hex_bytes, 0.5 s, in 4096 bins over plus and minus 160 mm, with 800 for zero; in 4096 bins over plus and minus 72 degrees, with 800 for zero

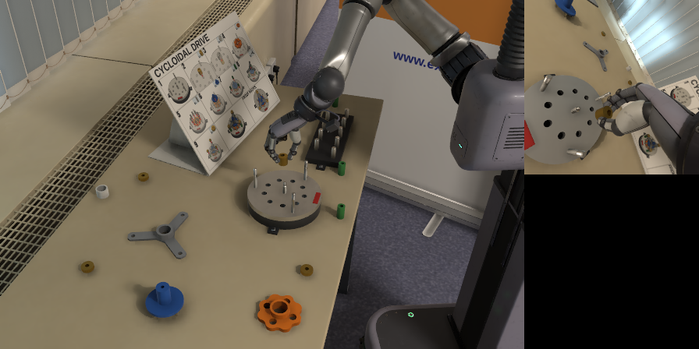R 47 782 1081, 0 100 0, -100 0 -10, 16, tips 13 25 104, 20 54 105, 6 53 105, -8 37 47. Base. Camera 903, 0 61 79, 100 0 0

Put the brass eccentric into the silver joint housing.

90D7FD8598047FB4CDFD1800800800800800800800800800800800800800800800
